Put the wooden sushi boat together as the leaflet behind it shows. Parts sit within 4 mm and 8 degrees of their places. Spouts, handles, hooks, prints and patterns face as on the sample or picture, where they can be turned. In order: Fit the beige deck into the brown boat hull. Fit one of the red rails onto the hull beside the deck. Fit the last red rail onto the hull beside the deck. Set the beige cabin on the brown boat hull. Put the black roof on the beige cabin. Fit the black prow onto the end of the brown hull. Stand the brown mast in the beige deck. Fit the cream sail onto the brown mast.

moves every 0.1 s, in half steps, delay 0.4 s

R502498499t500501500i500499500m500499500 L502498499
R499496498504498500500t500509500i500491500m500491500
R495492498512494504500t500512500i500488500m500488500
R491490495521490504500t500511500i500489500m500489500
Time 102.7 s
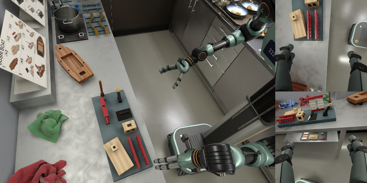C556 R560700407426551456456514589126t500425646i512574647m488574647e673641457 L549675282471594516592523531126t500575645i512426647m488426647e637651287

R488490492528486506500t500508499i500490499m500490499
R487488490533484506500t500507500i500489500m500489500
R488490492535482505500t500506500i500489500m500489500
R489490494534482503500t500506500i500488500m500488500
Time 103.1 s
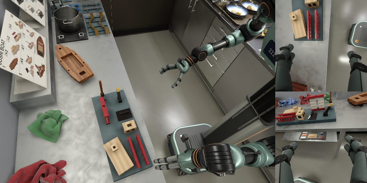C556 R559700407427553457454508588112t500435646i512564647m488564647e673642457 L549675282471594516592523531126t500575645i512426647m488426647e637651287

R489494494534482503500t500507500i500489500m500489500
R489494494532480504500t500507500i500489500m500489500
R489494494532480504500t500508500i500495500m500495500
R491494493532480504500t500509500i500495500m500495500
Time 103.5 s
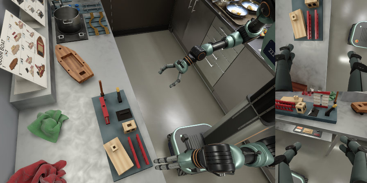C556 R556698405429559461445489583094t500442646i512553647m488553647e670644455 L549675282471594516592523531126t500575645i512426647m488426647e637651287

R491496493531480502500t500509500i500497500m500497500
R491496493533478502500t500499500i500499500m500499500
R491496493533478502500t500505499i500492499m500492499
R491494493531476502500t500503500i500499500m500499500
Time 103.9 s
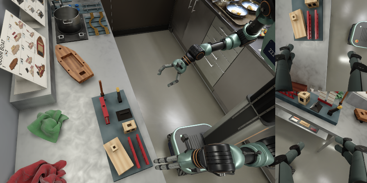C556 R554698404433565466435470570075t500450646i512541647m488541647e667647451 L549675282471594516592523531126t500575645i512426647m488426647e637651287

R491496493530476500500
R491496493530476500500t500505500i500498500m500498500
R491498495530476500500t500502500i500501500m500501500
R491498495530476499500
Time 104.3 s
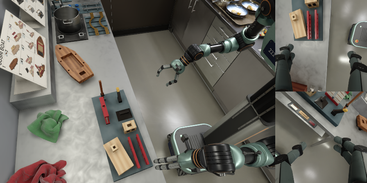C556 R551697403437572473426453548063t500456646i512537646m488537646e664651445 L549675282471594516592523531126t500575645i512426647m488426647e637651287

R491498495530476499500
R491498493530476499500
R491498495529474497500
R491498493527474498500
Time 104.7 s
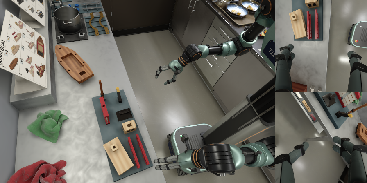C556 R549697402441578478420445523058t500461646i512536647m488536647e660654439 L549675282471594516592523531126t500575645i512426647m488426647e637651287

R491498495527474498500
R491500495529474497500
R491498493528472495500
R491498493526472494500
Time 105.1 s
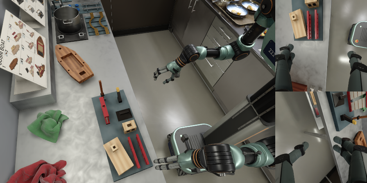C556 R547697401445582484417444500059t500461646i512538647m488538647e656657432 L549675282471594516592523531126t500575645i512426647m488426647e637651287

R491498495526472494500
R491500495526472494500
R491500495526472494500
R489500494526472494500
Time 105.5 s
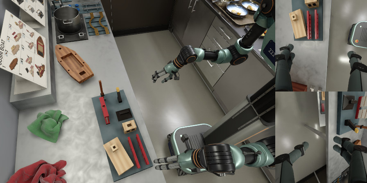C556 R545697400450586490418449473059t500461646i512538647m488538647e651658424 L549675282471594516592523531126t500575645i512426647m488426647e637651287

R489500494526472494500
R489502494525472492500
R489502494524470490500
R489502494522470491500 L503498501
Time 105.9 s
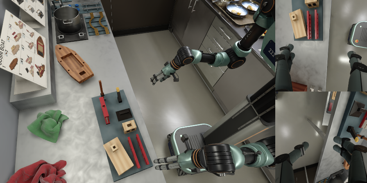C556 R543698399456590497425462446059t500461646i512538647m488538647e646659418 L549675282471594516592523531126t500575645i512426647m488426647e637651287

R489502494522472491500
R488502492521472489500
R485502491521472489500
R486504493518474491500
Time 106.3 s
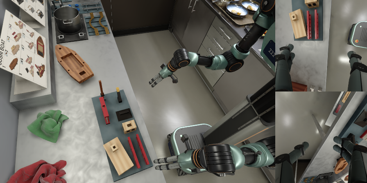C556 R540698398461592504435475429059t500461646i512538647m488538647e640659411 L549675282471594516592523531126t500575645i512426647m488426647e637651287

R487502495514478492500
R492500497508486494500
hold
hold
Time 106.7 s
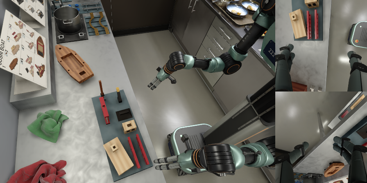C556 R537700396467594511452494413059t500461646i512538647m488538647e634658405 L549675282471594516592523531126t500575645i512426647m488426647e637651287

hold
hold
hold
R503498501
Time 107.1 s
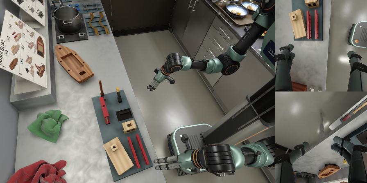C556 R535700395469594514459500409059t500461646i512538647m488538647e631657403 L549675282471594516592523531126t500575645i512426647m488426647e637651287

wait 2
R503496501
B500498503
R503498501 B501493509
B502486519
B503478530
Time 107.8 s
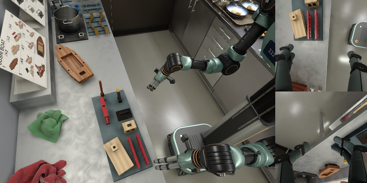C556 R536700395469594514459500409059t500461646i512538647m488538647e631657403 L549675282471594516592523531126t500575645i512426647m488426647e637651287

R500500506500500500500 B504471540
B506464549
B507458557
B509452565
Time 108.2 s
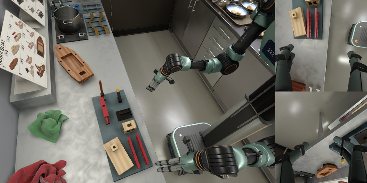C556 R534700393468594513462500407059t500461646i512538647m488538647e629657405 L551675280471594515591523534126t500575645i512426647m488426647e638651289

B509449570
B510445575
B511442581
B513438585
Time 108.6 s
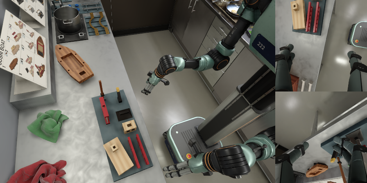C556 R526700388467594509474500403059t500461646i512538647m488538647e618657411 L557675278469594511586523545126t500575645i512426647m488426647e643651298

B513439585
B512437587
B512439585
B512440582
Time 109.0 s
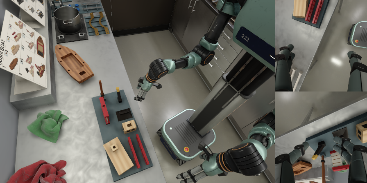C556 R512700375466594501498500400059t500461646i512538647m488538647e600657418 L569675275467594504573523565126t500575645i512426647m488426647e647651313

B511442580
B510445577
B509450570
B509454563
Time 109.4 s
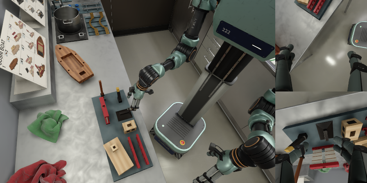C556 R502700358467594492522500403059t500461646i512538647m488538647e576657422 L581675276467594495555523580126t500575645i512426647m488426647e649651331

B507458558
B506465549
B504471540
B503477531
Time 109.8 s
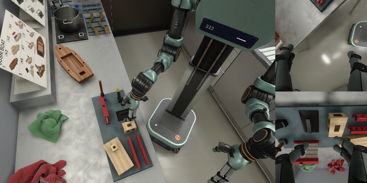C556 R497700344469594486540500409059t500461646i512538647m488538647e556657420 L590675278469594489539523589126t500575645i512426647m488426647e646651347

B502485521
B501493511
hold
hold
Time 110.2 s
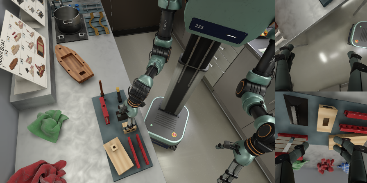C556 R495700332471594482553500415059t500461646i512538647m488538647e542657416 L597675280471594485525523594126t500575645i512426647m488426647e642651357

hold
hold
hold
R494494492
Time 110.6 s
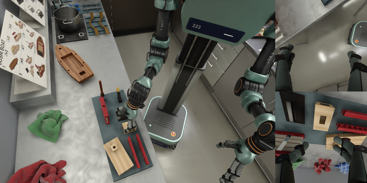C556 R495700329472594481557500418059t500461646i512538647m488538647e539657415 L599675281471594484522523595126t500575645i512426647m488426647e641651360

R491490478
R483486453
R478492436
R471504419
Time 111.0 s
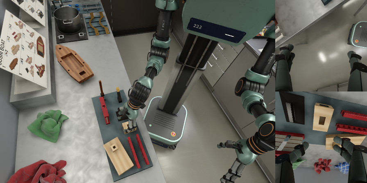C556 R496700329472594481557500418059t500461646i512538647m488538647e539657415 L600675281471594484522523595126t500575645i512426647m488426647e641651360

R470522417
R474530431498502501500
R481534449
R490530471
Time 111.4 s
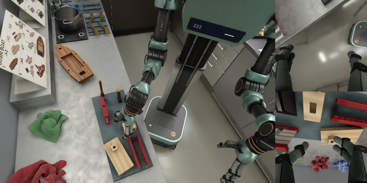C556 R492698318472594481557500418059t500461646i512538647m488538647e535654406 L600675281471594484522523595126t500575645i512426647m488426647e641651360

R497522488
R499510498
hold
R501498502
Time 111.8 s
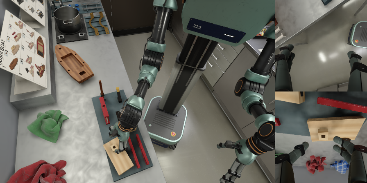C556 R487705304471594481556500417059t500461646i512538647m488538647e528648393 L599675281471594484522523595126t500575645i512426647m488426647e641651360

hold
hold
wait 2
R503498501
hold
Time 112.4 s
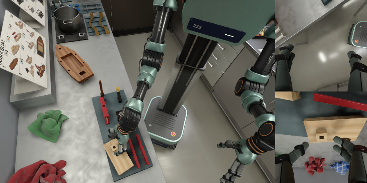C556 R486707303471594481556500417059t500461646i512538647m488538647e527646391 L599675281471594484522523595126t500575645i512426647m488426647e641651360

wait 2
R501504502t500505500i500495500m500495500
R501512502
R502518504t500505500i500495500m500495500
R499520503t500505500i500495500m500495500
R499522503t500505500i500495500m500495500
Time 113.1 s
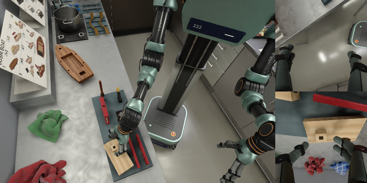C556 R487707303471594481556500417059t500461646i512538647m488538647e528646391 L600675281471594484522523595126t500575645i512426647m488426647e641651360

R501518502t500505500i500495500m500495500
R502512504t500505500i500495500m500495500
R501506502t500505500i500495500m500495500
R501502502t500506500i500495500m500495500
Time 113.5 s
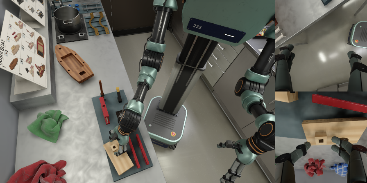C556 R487711303471594481556500417049t500466646i512533647m488533647e527646390 L600675281471594484522523595126t500575645i512426647m488426647e641651360

Rt500505500i500495500m500495500
Rt500505500i500495500m500495500
Rt500505500i500495500m500495500
Rt500503500i500495500m500495500
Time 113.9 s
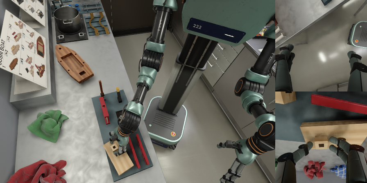C556 R487714303471594481556500417039t500471646i512528647m488528647e527646390 L599675281471594484522523595126t500575645i512426647m488426647e641651360

Rt500506498i500496499m500496499
Rt500517493i500487495m500487495
Rt500528487i500480492m500480492
Rt500529485i500478490m500478490
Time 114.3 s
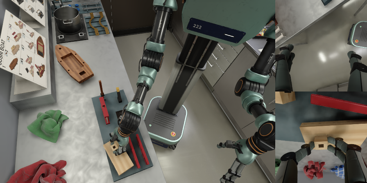C556 R487715303471594481556500417028t500477646i512522647m488522647e527646390 L600675281471594484522523595126t500575645i512426647m488426647e641651360

Rt500530486i500477491m500477491
Rt500529486
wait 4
R499488503
R499478503
R498468505500498500500
R492464512
R468460528499498498500
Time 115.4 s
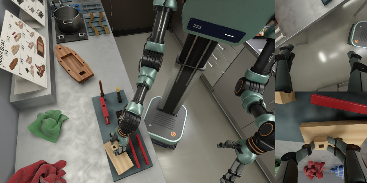C556 R487715303472594481556500417024t500479645i512520646m488520646e527646390 L599675281471594484522523595126t500575645i512426647m488426647e641651360

R444462547498498496500
R424468562497498497500
R417476571497496497500
R413482577496496495500
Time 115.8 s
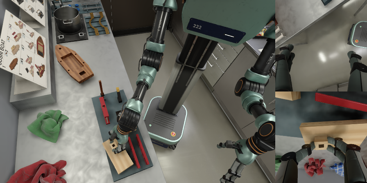C556 R486710304472594481557500418024t500479645i512521646m488521646e527647391 L599675281471594484522523595126t500575645i512426647m488426647e641651360

R417486577496494495500
R418488579496494495500
R422490578496494495500
R420492580496496495500
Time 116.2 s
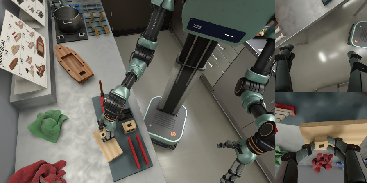C556 R472704315474594479558498419024t500480645i512521646m488521646e517650402 L600675281471594484522523595126t500575645i512426647m488426647e641651360

R422492584496496495500
R426494582496494495500
R426494584497494497500
R426496589497494497500
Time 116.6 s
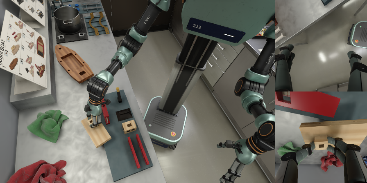C556 R453702333479594474562493422024t500480645i512521646m488521646e501649418 L599675281471594484522523595126t500575645i512426647m488426647e641651360

R431496589497496497500
R434496592499496498500
R434496592499496498500
R438498592498496501500
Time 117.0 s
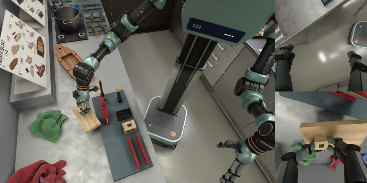C556 R437701350482594472564489424024t500480645i512521646m488521646e486641435 L599675281471594484522523595126t500575645i512426647m488426647e641651360

R440498596
R444498594501498502500
R444498596
R448498599503498503500
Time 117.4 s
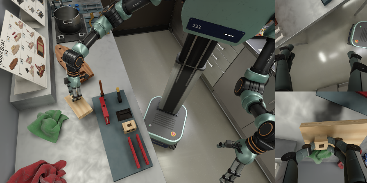C556 R423701368485594470566487426024t500480645i512521646m488521647e476629449 L599675281471594484522523595126t500575645i512426647m488426647e641651360

R451498602
R456498602502500506500
R458498604502500506500
R464498603504500505500
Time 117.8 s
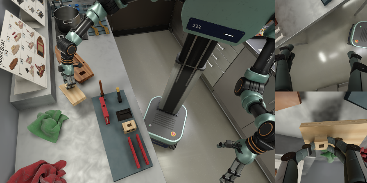C556 R411702388484594470568488427024t500480645i512521647m488521647e470615458 L599675281471594484522523595126t500575645i512426647m488426647e641651359

R467498609504500505500
R470498607504500505500
R475498608504500505500
R480498610504500505500
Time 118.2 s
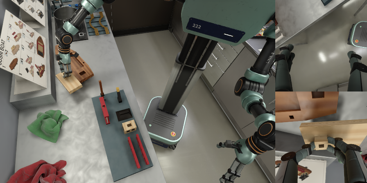C556 R401702409481594472569492428024t500480645i512521647m488521647e467604463 L599675281471594484522523595126t500575645i512426647m488426647e641651359

R485498612
R493496600502502504500
R500498589
R504500563501500502500
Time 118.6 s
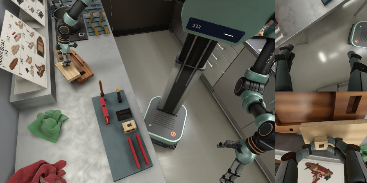C556 R394703431478594475569497428024t500480645i512521647m488521647e465597465 L599675281471594484522523595126t500575645i512426647m488426647e641651359

R506502541
R506498519
hold
hold
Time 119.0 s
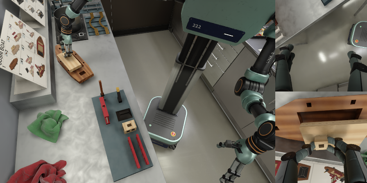C556 R392703451475594477568500427024t500480645i512521647m488521647e466595468 L599675281471594484522523595126t500575645i512426647m488426647e641651359

hold
hold
hold
hold
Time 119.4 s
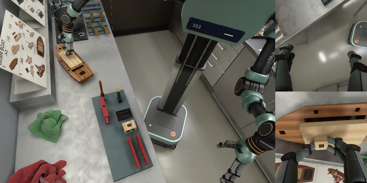C556 R393704454475594477569500427024t500480645i512521647m488521647e467596470 L599675281471594484522523595126t500575645i512426647m488426647e641651359

hold
R506496500
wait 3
R504498505497498499500t500528487i500476490m500476490
R507504506497498497500
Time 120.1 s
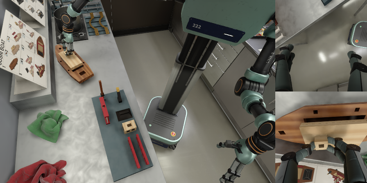C556 R393704454475594477568500427024t500480645i512521647m488521647e467596470 L599675281471594484522523595126t500575645i512426647m488426647e641651359

R508508503
R505506502497500499500
R505506502
R503508501
R504508500
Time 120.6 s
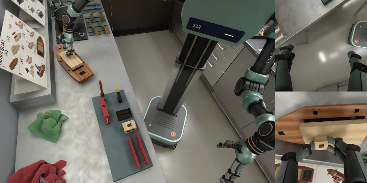C556 R393705454477594475569498428024t500480645i512521646m488521647e468599470 L599675281471594484522523595126t500575645i512426647m488426647e641651359

R503508501
R505510502
R503512501
R504512500
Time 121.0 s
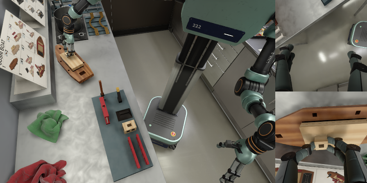C556 R394707454477594474569497428024t500480645i512521646m488521647e470603470 L599675281471594484522523595126t500575645i512426647m488426647e641651359

R503512501
R503512503
R503510501
hold
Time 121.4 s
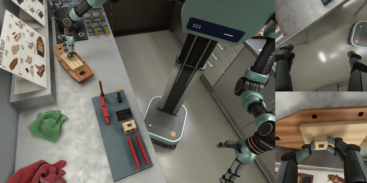C556 R394710454477594474569497428024t500480645i512521646m488521647e471608469 L599675281471594484522523595126t500575645i512426647m488426647e641651359

R504496500
hold
hold
hold
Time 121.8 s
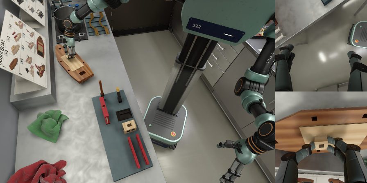C556 R393714454477594474569497428024t500480645i512521646m488521647e472613467 L599675281471594484522523595126t500575645i512426647m488426647e641651359

Rt500514495i500488496m500487496
R505494502t500501500i500499500m500499500
Rt500499500i500501500m500501500
R503492501t500498500i500503500m500503500
R503484501t500497500i500504500m500504500
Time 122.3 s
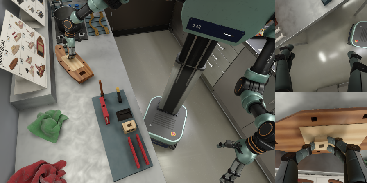C556 R394714454477594474569497428024t500480645i512521646m488521646e472613467 L599675281471594484522523595126t500575645i512426647m488426647e641651359

R504476498t500493500i500507500m500507500
R506468482500498500500t500493500
R508462462499496498500t500495500
R515460431500492494500
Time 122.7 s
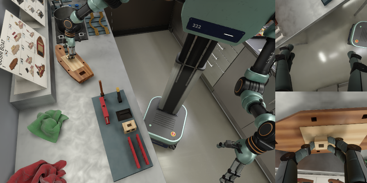C556 R394713454477594474569497428029t500477645i512523647m488523647e472612468 L599675281471594484522523595126t500575645i512426647m488426647e641651359

R525462408500490489500
R532462394498486486500
R537466394498484484500
R540468397498484484500
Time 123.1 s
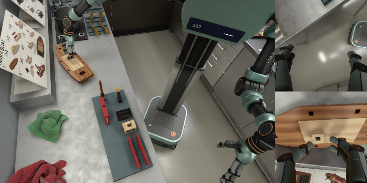C556 R394708451478594474570497429041t500470645i512529647m488529647e470603470 L599675281471594484522523595126t500575645i512426647m488426647e641651359

R544470398495484483500
R550472400495482483500
R553476403495480483500
R554478404493480483500
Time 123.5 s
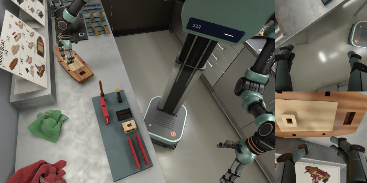C556 R399701430489595472576490435042t500470646i512530647m488530647e464594464 L599675281471594484522523595126t500575645i512426647m488426647e641651359

R556480404492480486500
R560482404492478486500
R563482405493478488500
R566484408492478490500
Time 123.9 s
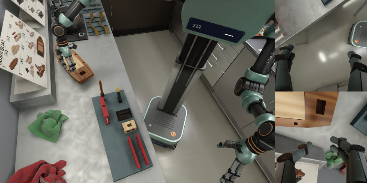C556 R409696409504595469581479446043t500470646i512530647m488530647e464597462 L599675281471594484522523595126t500575645i512426647m488426647e641651359

R571484408493478492500
R572488412491478495500
R573490414490478497500
R575492415491478499500
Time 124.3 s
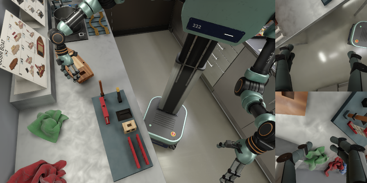C556 R419693392517593466585469458043t500470646i512530647m488530647e466610457 L599675281471594484522523595126t500575645i512426647m488426647e641651359

R577492414492478501500
R582494415491476504500
R581496417492478507500
R582500421493478509500
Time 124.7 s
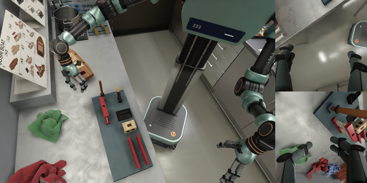C556 R433691373527590465589463473043t500470646i512530647m488530647e470620449 L599675281471594484522523595126t500575645i512426647m488426647e641651359

R586502419492478512500
R586504424493480514500
R586504424495480515500
R588508425496480517500
